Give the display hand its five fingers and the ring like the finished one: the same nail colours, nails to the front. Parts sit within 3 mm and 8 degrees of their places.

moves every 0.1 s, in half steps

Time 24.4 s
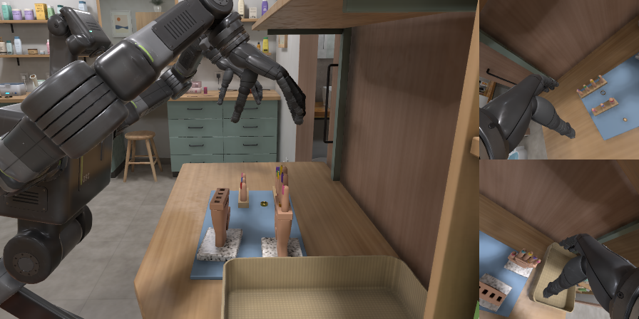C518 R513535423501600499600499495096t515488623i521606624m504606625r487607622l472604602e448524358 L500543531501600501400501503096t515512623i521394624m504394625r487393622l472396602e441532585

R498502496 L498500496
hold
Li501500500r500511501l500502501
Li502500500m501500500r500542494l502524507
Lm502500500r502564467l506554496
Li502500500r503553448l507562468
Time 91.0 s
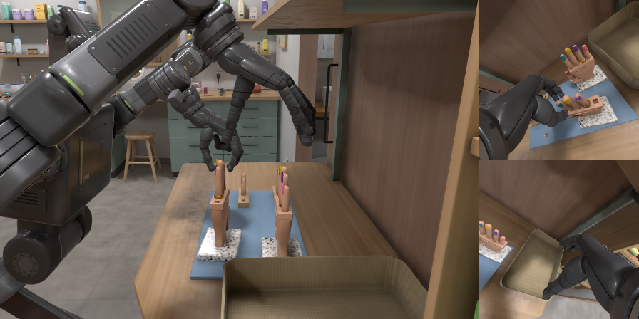C518 R510535385501600499600499495096t515488623i521606624m504606625r487607622l472604602e433533341 L489569454502600497400501491027t515474624i524432626m506433625r490459562l478461557e464510525

Lr500500502l500500502
L501498497r500500502
L498490496l501500501
L499480498r500500502
L499470503500502500500
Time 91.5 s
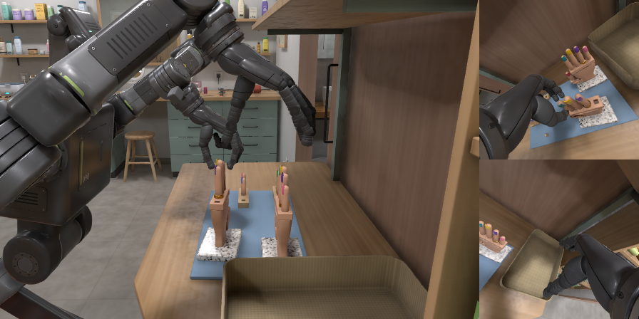C518 R510535385501600499600499495096t515488623i521606624m504606625r487607622l472604602e433533341 L489567454502600497400502491028t515475624i524432626m506432625r490459564l479461559e464509525

L503470514500504500500r500500502
L508482534500510500500r500501501
L513502558502516499500r500501501
L517524581502520499500
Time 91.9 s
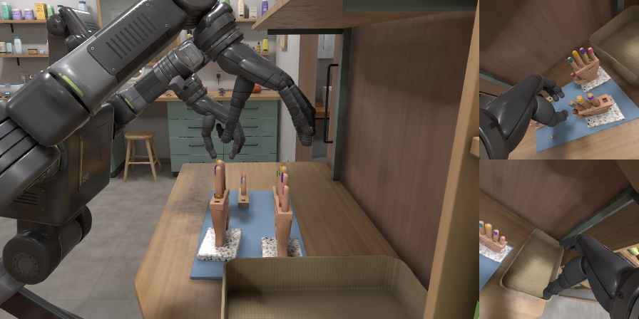C518 R510535385501600499600499495096t515488623i521606624m504606625r487607622l472604602e433533341 L490563461502600497400502498028t515475624i524432626m506432625r490460566l479461559e463510534

L517538594502524499500e473552660
L520544599503526501500e461562666
L520544599503526501500e448570663
L520546599503526501500
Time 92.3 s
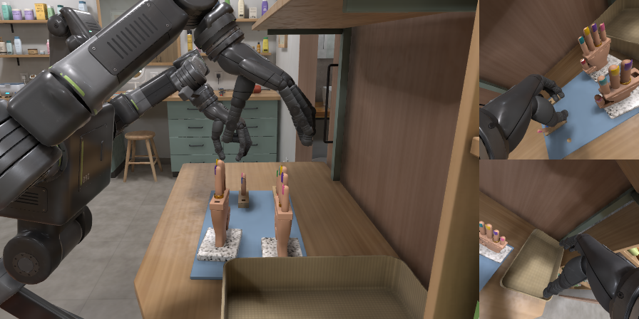C518 R510535385501600499600499495096t515488623i521606624m504606625r487607622l472604602e433533341 L495572481501600498401501515028t515475624i524432626m506432625r490460566l479461559e459519558

L518544600502526499500
L518544600502526499500
L520544599502526499500
L520544599503526501500e398576605
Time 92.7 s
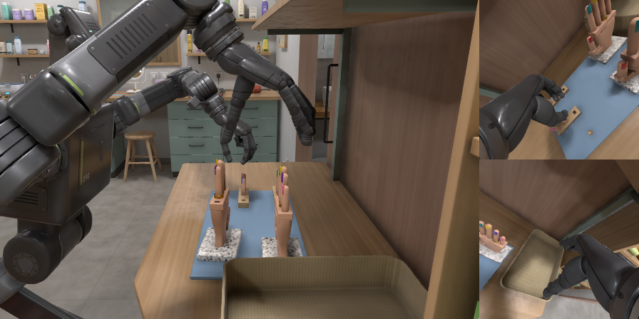C518 R510535385501600499600499495096t515488623i521606624m504606625r487607622l472604602e432534341 L498580502501600499406501533028t515475624i524432626m506432625r490460566l479461559e448533580

L520546597503524501500
L519544589502524499500
L514544575502520499500
L511542555502514499500
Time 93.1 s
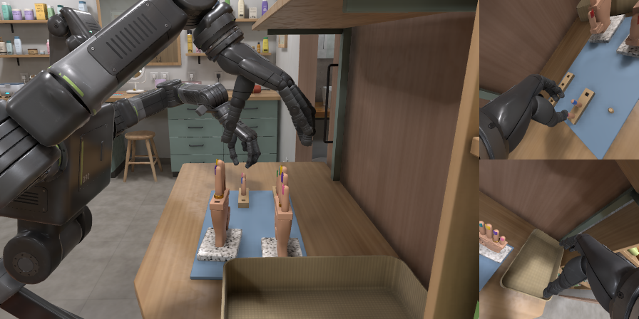C518 R510535385501600499600499495096t515488623i521606624m504606625r487607622l472604602e432534341 L502589521501600500413501549028t515475624i524432626m506432625r490460566l479461559e435543591

L506536530501508502500
L503526510
L499518498
hold
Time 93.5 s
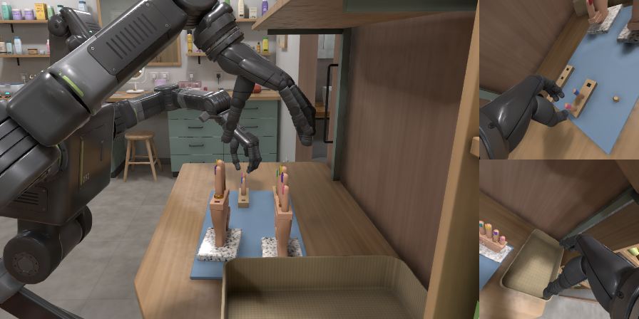C518 R510535385501600499600499495096t515488623i521606624m504606625r487607622l472604602e432534341 L503595526500600500414500552028t515475624i524432626m506432625r490460566l479461559e432546593

hold
hold
L497508495t500499500i500501499m500501500
L497514495
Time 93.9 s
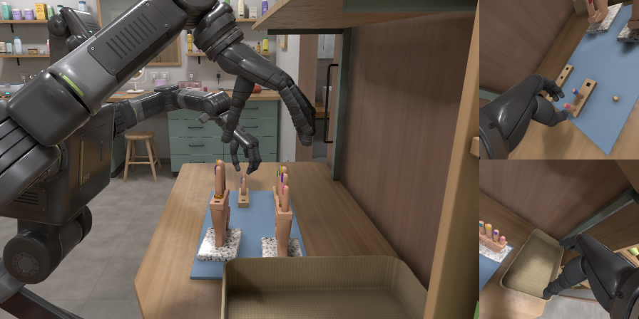C518 R510535385501600499600499495096t515488623i521606624m504606625r487607622l472604602e432534341 L503596526500600500414500552027t515474624i523433625m506433625r490460566l479461559e432547593

L496524495
L496530495
L497528495
L497520495
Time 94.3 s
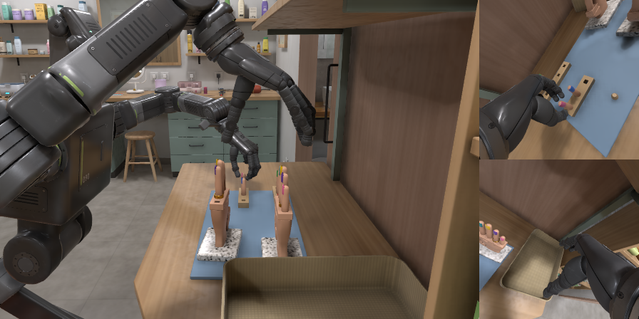C518 R510535385501600499600499495096t515488623i521606624m504606625r487607622l472604602e432534341 L503601526500600500414500551026t515474624i523433625m506433625r490460566l479461559e432548593

L497510495
hold
L497502495
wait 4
L499502494
hold
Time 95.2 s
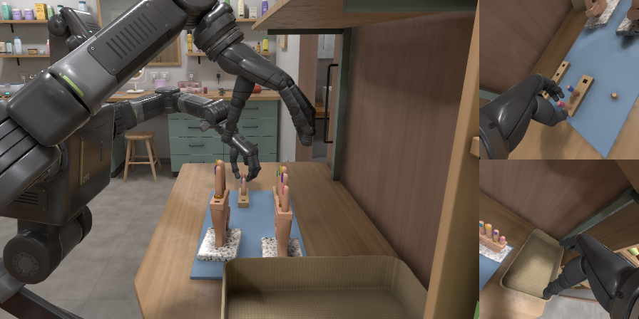C518 R510535385501600499600499495096t515488623i521606624m504606625r487607622l472604602e432534341 L503602525500600500414500552026t515474624i523433625m506433625r490460566l479461559e432549593

hold
hold
Lt500495500i500503500m500504500
hold
Lt500495500i500503500m500504500
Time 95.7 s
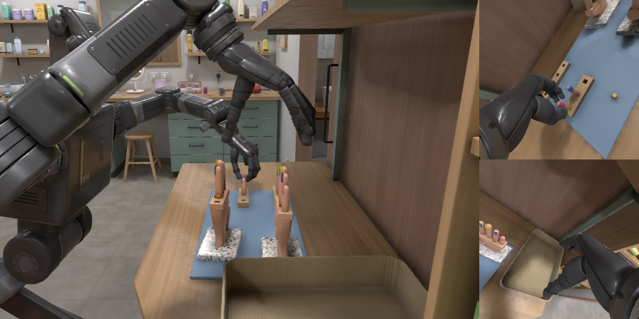C518 R510535385501600499600499495096t515488623i521606624m504606625r487607622l472604602e432534341 L503602525500600500414500552019t515470624i524436625m506436625r490460566l479461559e432549593

Lt500495500i500504500m501504500
Lt500495500m501504500
Lt500495500i500504500m500505500
Lt500495500i500504500m500505500
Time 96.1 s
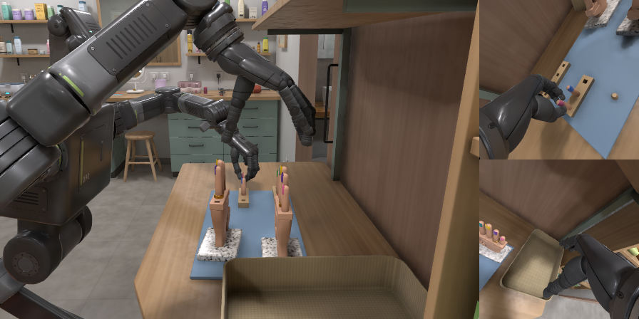C518 R510535385501600499600499495096t515488623i521606624m504606625r487607622l472604602e432534341 L503602525500600500414500552010t515465625i524440625m506441625r490460566l479461559e432549593

Lt500499500i500504500m500505500
Li500504501m500499500
Lt500494498i500500499m500502499
Lt501488496i499501499m499503498r500500498l500500498
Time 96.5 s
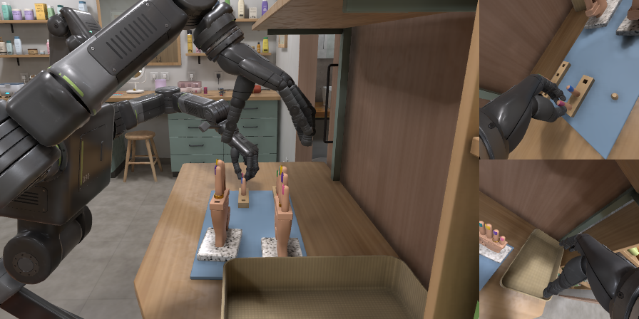C518 R510535385501600499600499495096t515488623i521606624m504606625r487607622l472604602e432534341 L503602525500600500414500551009t515465625i524441626m507442626r490460566l479461559e432549593

Lt501490497r500500497
L497498495t501494498l501500497
L497490495t500495499i500503499r500500497
L497476495r500500497l501500498
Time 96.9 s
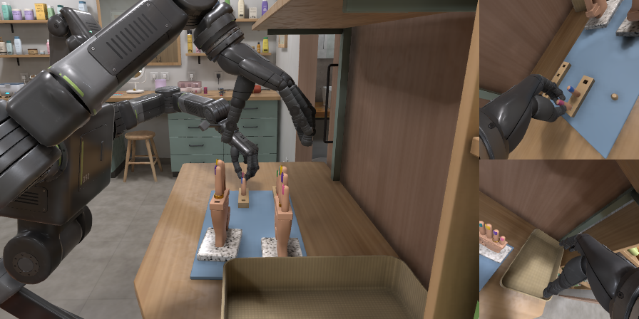C518 R510535385501600499600499495096t515488623i521606624m504606625r487607622l472604602e432534341 L503601525500600500414500551008t516463624i524440625m506442625r491460562l479461556e432548593

L495462494l500500498e472494511
L488452490
L475444481500502500500r499499498l500499498
L457442467501504502500
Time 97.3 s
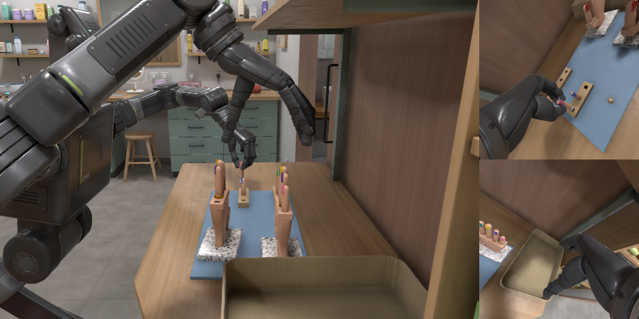C518 R510535385501600499600499495096t515488623i521606624m504606625r487607622l472604602e432533340 L500590523500600500415501552007t515463625i524441625m506442625r490460560l479460554e432545593

L441440453501504502500
L433442439500506500500
L432444429500506500500t499493498i499503499r500499499l500499499
L436446420501506502500e496474495
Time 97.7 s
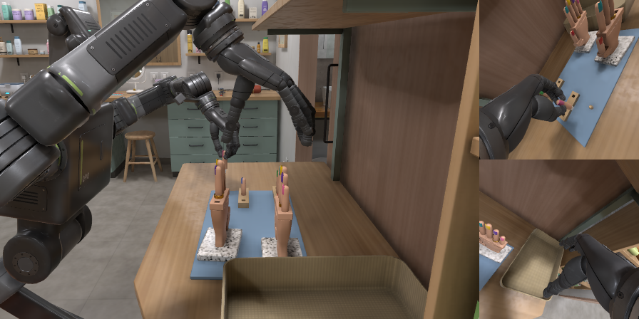C518 R510535385501600499600499495096t515488623i521606624m504606625r487607622l472604602e432534340 L486578512501600500417501555007t515463625i524441625m506442625r490459559l479459553e433540591

L442450413501506502500t500492497i499504499m500504498r500499498l500499499
L450452406501506502500r500499498l500499499
L456456401501506502500l500499498
L463460398r500499499e523460464
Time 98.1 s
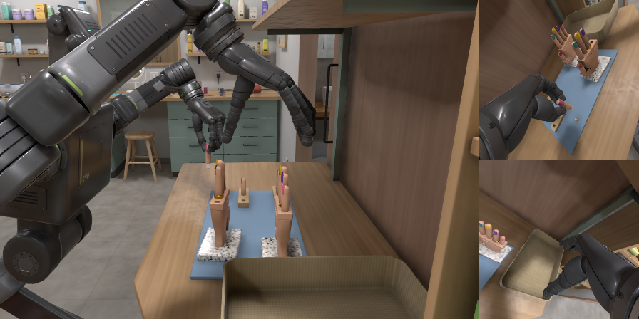C518 R510535385501600499600499495096t515488623i521606624m504606625r487607622l472604602e432533341 L477569493500600501419500559007t515463624i524441625m506442625r490458557l478458551e443527581

L471464394500504500500e522458458
L478468391500504500500e522460454
L483472388e525466446
L491478386498502501500e522472445
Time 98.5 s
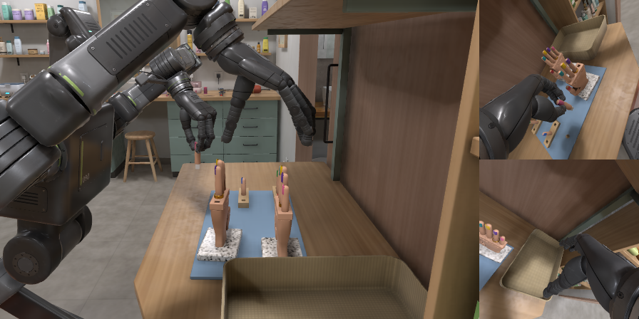C518 R510535385501600499600499495096t515488623i521606624m504606625r487607622l472604602e433534341 L473562471500600501420499560007t515463624i524441625m506442625r490458557l478458551e453513561

L498480385
L507486386
L515492388
L524502395e518500449
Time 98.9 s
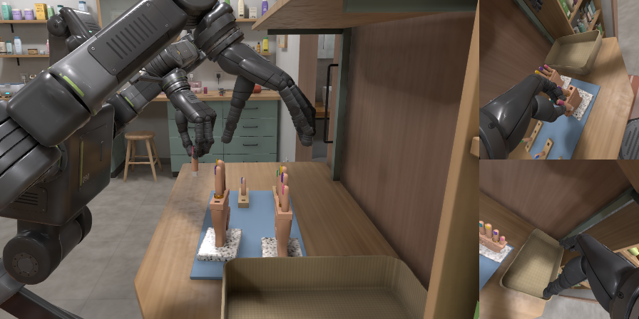C518 R510535385501600499600499495096t515488623i521606624m504606625r487607622l472604602e433534341 L474560448499600501420499561007t515463624i524441625m506442625r490458556l478458551e460507538

L537512406e516508461
L546526426
L551536453
L543536479
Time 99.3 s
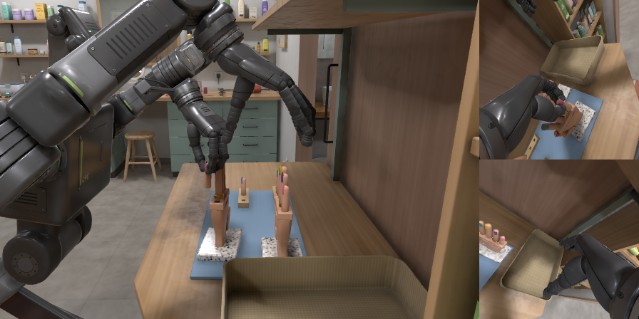C518 R510535385501600499600499495096t515488623i521606624m504606625r487607622l472604602e433533341 L484565435499600501420499561007t515463624i524441625m506442625r490458556l478458551e464510524

L527528496
L512516501
hold
L501502497
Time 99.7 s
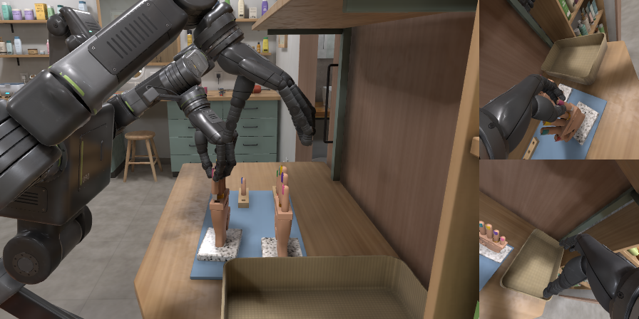C518 R510535385501600499600499495096t515488623i521606624m504606625r487607622l472604602e433533341 L486568436500600500420500561007t515463624i524441625m506442625r490458556l478458551e466512524

hold
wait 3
L499500498
hold
hold
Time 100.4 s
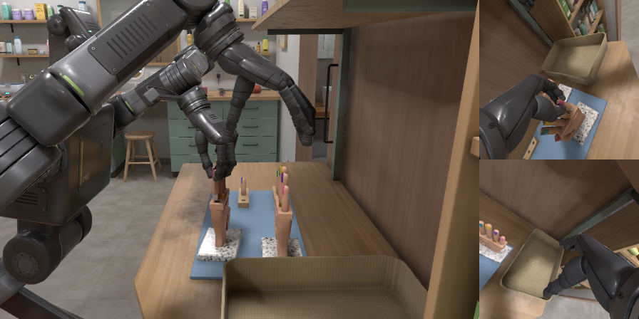C518 R510535385501600499600499495096t515488623i521606624m504606625r487607622l472604602e433533341 L486568436500600500420500561007t515463624i524441625m506442625r490458556l478458551e466513524

hold
L499500498499502498500
L498502501496506495500
L499502503493510495500t499493498i499504498r500499499
L500504504493510495500
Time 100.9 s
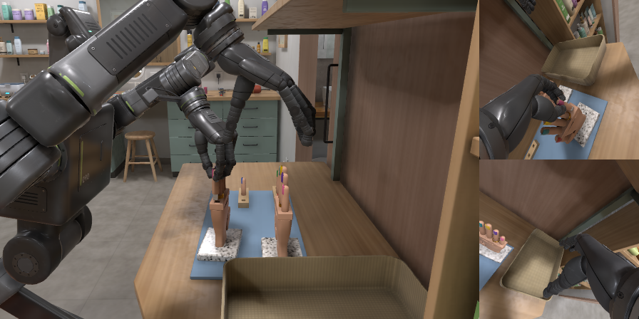C518 R510535385501600499600499495096t515488623i521606624m504606625r487607622l472604602e433533341 L486568436502600497423503563007t515463624i524441625m506442625r490457556l478458551e467513526

L499504503495508494500
L499504498t500494498m501503499
L500504496i500503499r500500501l500501501
L501504497
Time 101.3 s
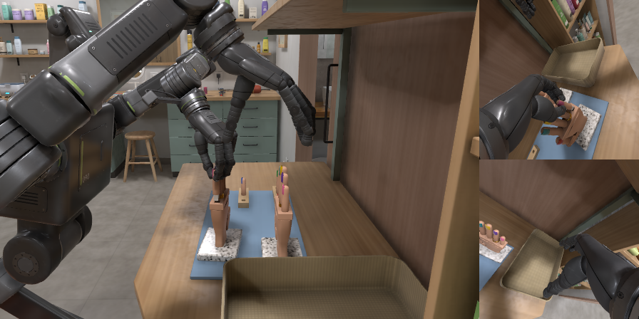C518 R510535385501600499600499495096t515488623i521606624m504606625r487607622l472604602e433533341 L487569437505600495425507566007t514464624i523442624m507442625r490457556l478458551e467514529

L499506498t500493498
L499506498
L501508497
L500512496
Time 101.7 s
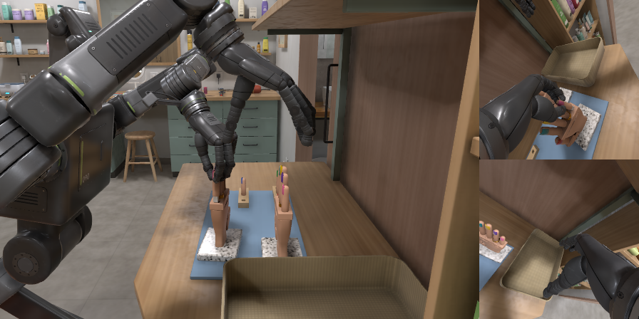C518 R510535385501600499600499495096t515488623i521606624m504606625r487607622l472604602e433533341 L487570437505600495425507566007t514464624i524442624m507442625r490457557l478459552e467515529

L498514496t501492498m499504498
R498502496 L498500496i499503499
Lr499500499
Ll501499499
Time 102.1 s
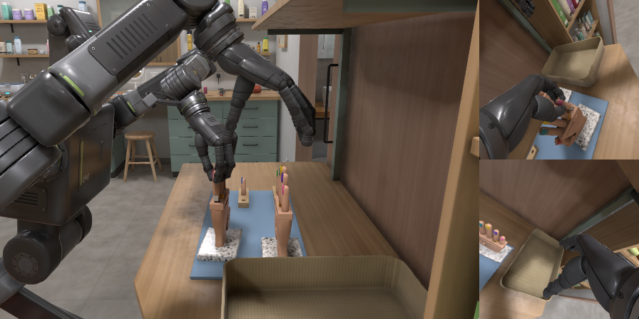C518 R510535385501600499600499495096t515488623i521606624m504606625r487607622l472604602e433533341 L487570437505600495425507566007t514463624i524441625m506442625r490457557l478459552e467515529

R496502497
hold
hold
Lt501493498m500503499
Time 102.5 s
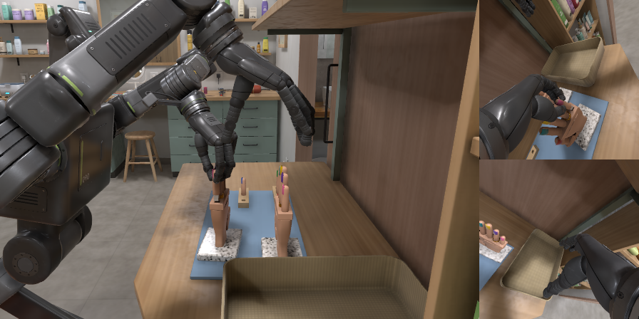C518 R509535385501600499600499495096t515488623i521606624m504606625r487607622l472604602e432533341 L487570437505600495425507566007t515463624i524441625m506442625r489457556l478458551e467515529

L501498497t501495498i499503499m500502499r500500501l500501501
L501494497
L499490498r500501502l500501502
L498492496t501494499
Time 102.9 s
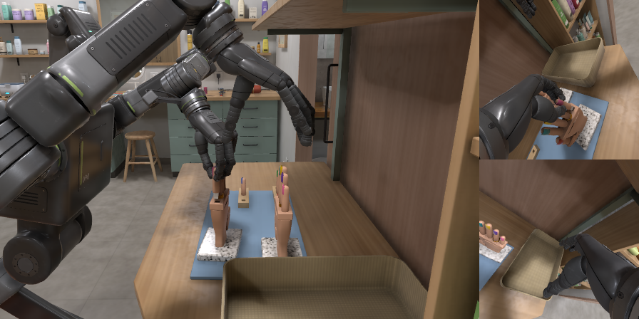C518 R509535385501600499600499495096t515488623i521606624m504606625r487607622l472604602e432533341 L487568437505600495425507566008t515464624i524441625m506443625r490458558l478459552e467515529

hold
L500498496
hold
hold
hold
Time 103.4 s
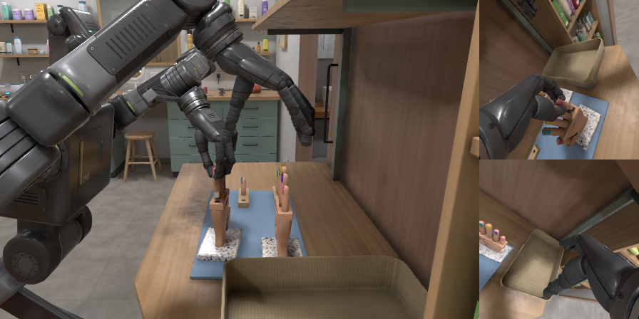C518 R509535385501600499600499495096t515488623i521606624m504606625r487607622l472604602e432533341 L487568437505600495425507566008t515464625i524441625m506442625r490458558l478459553e467514529

L498502496503502501500
L496506495507506501500
L496508495509506500500
L496508497
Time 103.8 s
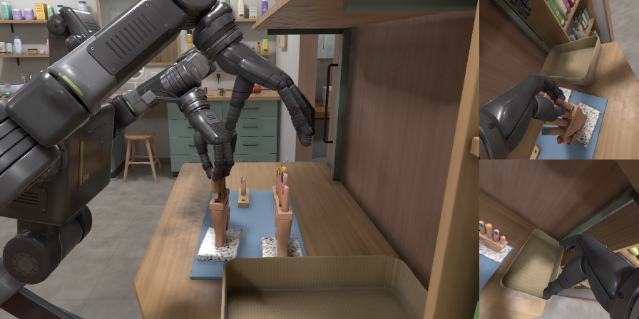C518 R509535385501600499600499495096t515488623i521606624m504606625r487607622l472604602e432533341 L486569437504600499427504568008t515464625i524441625m506442625r490458558l478459553e467515527

L498506496
L499508498
L500510496
L500512496
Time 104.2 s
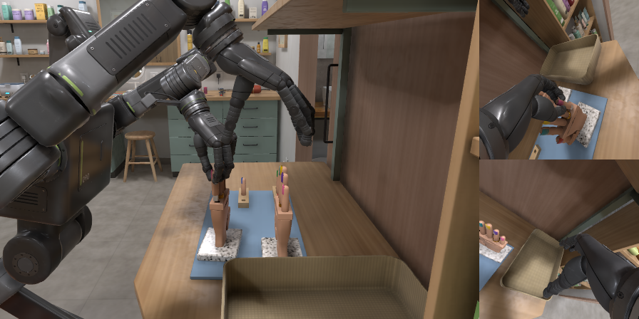C518 R509535385501600499600499495096t515488623i521606624m504606625r487607622l472604602e432533341 L486570437504600499427504568008t515464625i524441625m506442625r490458558l478459553e467515527

L498512496
L499514498
R496502497 L498502496t501492498m500502500l501500500
L498498496i499504499r500500499
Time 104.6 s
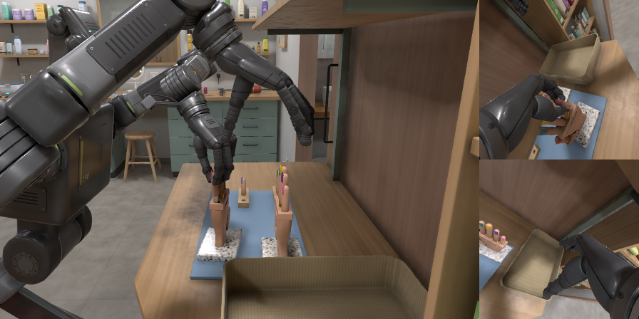C518 R509535385501600499600499495096t515488623i521606624m504606625r487607622l472604602e432533341 L486571437504600499427504568008t515464625i524440625m506442625r490458558l478459553e468516527

Ll501500499
Lm500503499r500499499
Ll500499499
hold
L501502497t501494498i499504499
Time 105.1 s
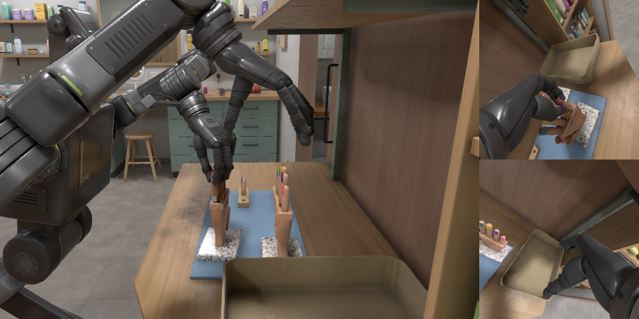C518 R509535385501600499600499495096t515488623i521606624m504606625r487607622l472604602e432533341 L486570437504600499427504568008t515463625i523440625m506442625r490457557l478458552e468515527

L501504497l501500501
L501508497r500501501l501501501
L501512497m500502499
L501514497
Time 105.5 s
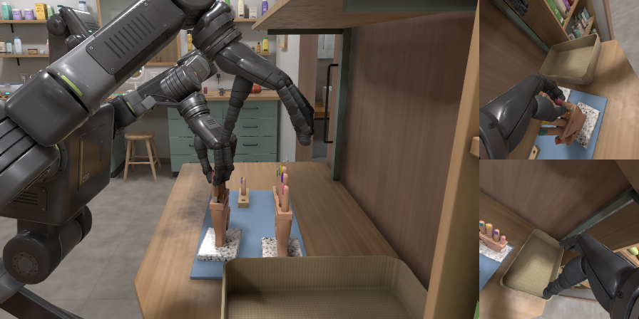C518 R509535385501600499600499495096t515488623i521606624m504606625r487607622l472604602e432533341 L486571437504600499427504568008t515464625i523440625m506442625r490458558l479459553e468516527

R496502497 L498500496t501493498m500502499
Li499505499m500503499r500499499
L498496496t500492498l500499499
hold
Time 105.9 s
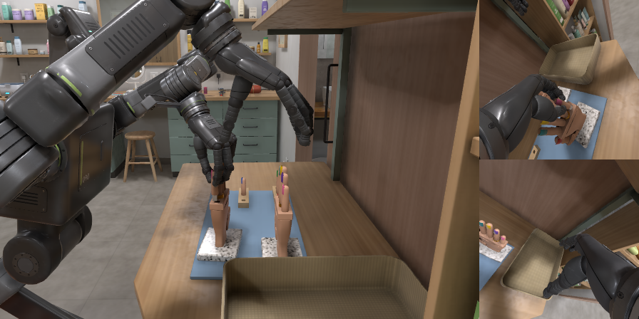C518 R509535385501600499600499495096t515488623i521606624m504606625r487607622l472604602e432533340 L486571437504600499427504568008t515464625i523440625m506442625r490457557l478459552e468516527

hold
hold
L501498497t500494498i499504498
L501494497m500502499
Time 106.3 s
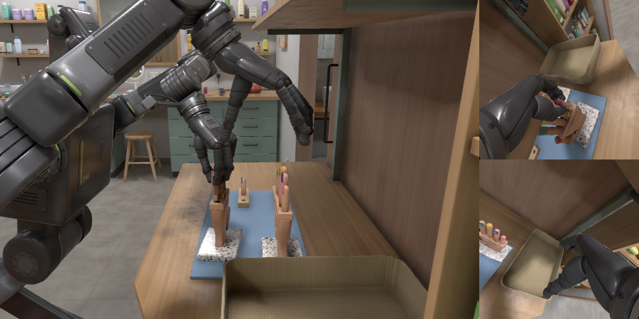C518 R509535385501600499600499495096t515488623i521606624m504606625r487607622l472604602e432533340 L486571437504600499427504568008t515464625i523441625m506442625r490457557l478458552e468516527

L501488497r500501501l501501501
L498486496i500503499
L498488496
L500492496
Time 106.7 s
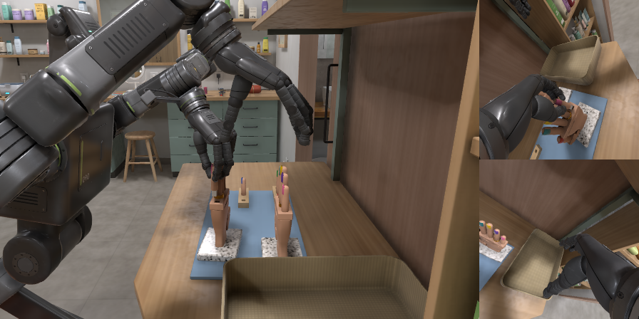C518 R509534385501600499600499495096t515488623i521606624m504606625r487607622l472604602e432533340 L486568437504600499427504568008t515464625i524440625m506442625r490458558l479459553e467515527

L501496497
hold
hold
L498502496501500502500
L498504496502496504500
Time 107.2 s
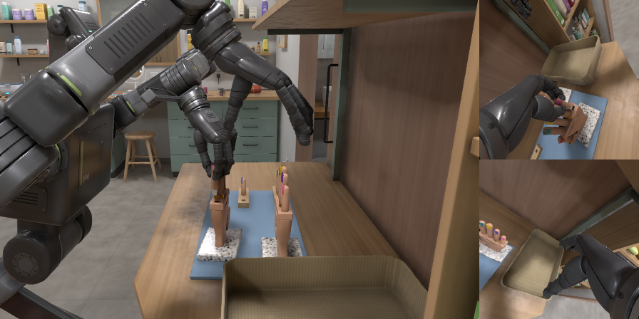C518 R509535385501600499600499495096t515488623i521606624m504606625r487607622l472604602e432533340 L486568437504600499427503568008t515464625i524440625m506442625r490458558l479459553e467515527

L498506496
L498506496
L499508498
L501510497
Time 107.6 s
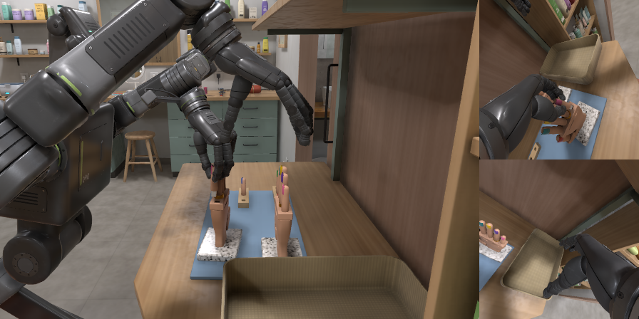C518 R509535385501600499600499495096t515488623i521606624m504606625r487607622l472604602e432533340 L486569437503600500426502567008t515464625i524440625m506442625r490458558l479459553e467515527

L501510497
L500512496
L498512496
L498514496
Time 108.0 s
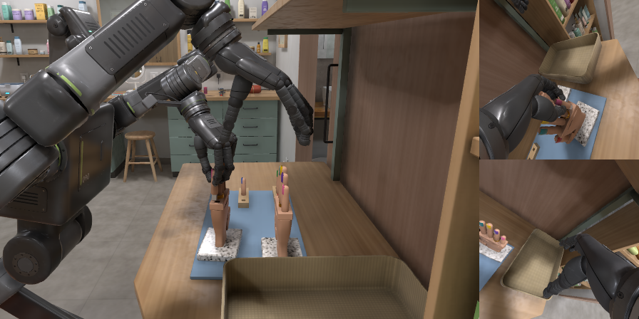C518 R509535385501600499600499495096t515488623i521606624m504606625r487607622l472604602e432533340 L486571437503600500426502567008t515464625i524440625m506442625r490458558l479459553e468516527

L501512497
L501512497
R496502497 L498502496t501493498i499504499m500503499
L498500496
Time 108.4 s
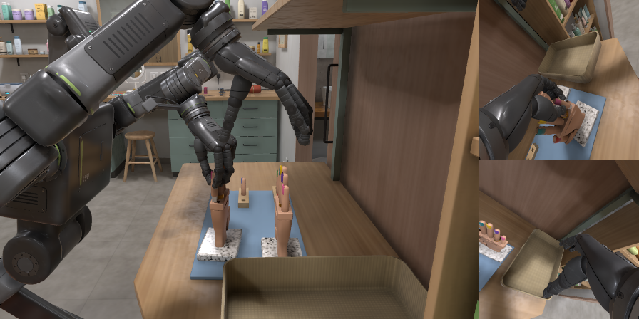C518 R509535385501600499600499495096t515488623i521606624m504606625r487607622l472604602e432533340 L486572437503600500426502567008t515464624i524440625m506442625r490458558l479459553e468517527

Li499505499m500504499r500499499l500499499
hold
hold
hold
Lt500494499i499503499m500503499
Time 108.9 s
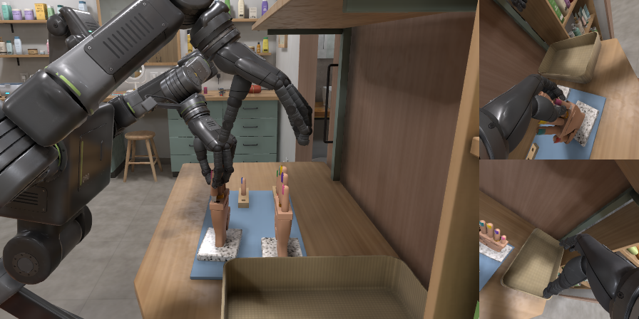C518 R508534385501600499600499495096t515488623i521606624m504606625r487607622l472604602e432533340 L486572437503600500426502567008t515464625i524441625m506442626r490457557l478458552e468517526

L502504499
L502508499498498501500t500494498l500501501
L502508499r500501501
L501510497t501493497
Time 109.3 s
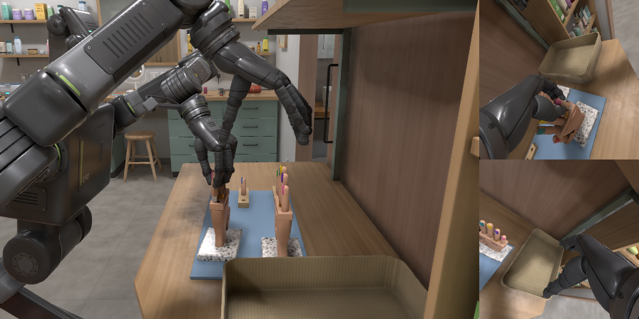C518 R508534385501600499600499495096t515488623i521606624m504606625r487607622l472604602e432533340 L486572437502600499425503566008t515464625i524440625m506442626r490457558l478459552e469517527

Lt501492497i499504498m500503498
R498502496 L498502496500500500500i499505498m500504498r500499499l501499499
hold
Lr500499498
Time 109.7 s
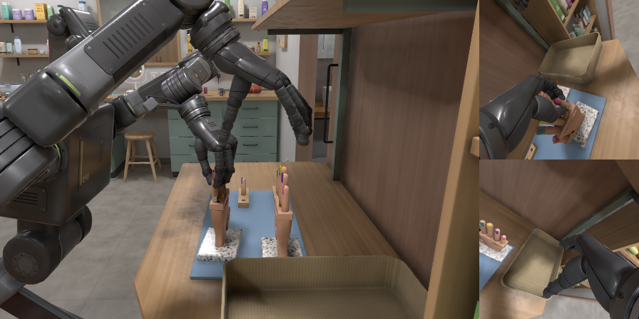C518 R508535385501600499600499495096t515488623i521606624m504606625r487607622l472604602e432534340 L486572437502600498425503566008t515464624i524440625m506442625r490457557l479459552e469517527

hold
R496502497
hold
Lt500493498i499504499m500503499l500500499
L501502497503500501500t500497500i500502500m500501500l500500499
